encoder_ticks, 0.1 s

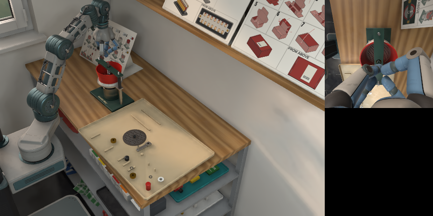R joints -46 31 25 52 -3 103 59, 577 230 279, 1 -1 -100, 75 -66 1, 0, tips 0 3 157, 19 0 128, 0 21 130, -19 0 130. Torso joints 568. Base. Camera -185 -1282 1263, 47 62 -63, 80 -60 1
1526,2395,2334,2639,2018,3216,2722,0,0,3,157,19,0,128,0,21,130,-19,0,130,568,0,0,2048

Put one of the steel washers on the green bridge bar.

1527,2395,2334,2639,2019,3216,2721,3,0,-1,157,21,0,124,0,21,125,-22,0,126,568,0,0,2048
